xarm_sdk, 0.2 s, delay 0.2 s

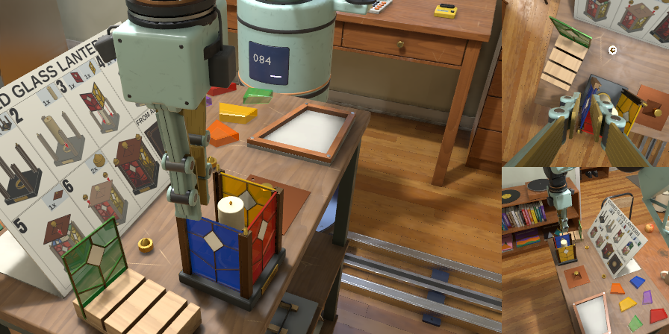R 955 235 1054, 0 0 -100, -99 -17 0, 20. Camera 1380 516 1472, -73 -34 -60, -41 91 -1
arm.set_servo_cartesian([955.4, 235.2, 1053.5, -179.7, 0.1, -80.4])
arm.set_gripper_position(97)

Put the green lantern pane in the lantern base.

arm.set_servo_cartesian([984.3, 183.9, 1054.5, -180.1, 0.0, -49.9])
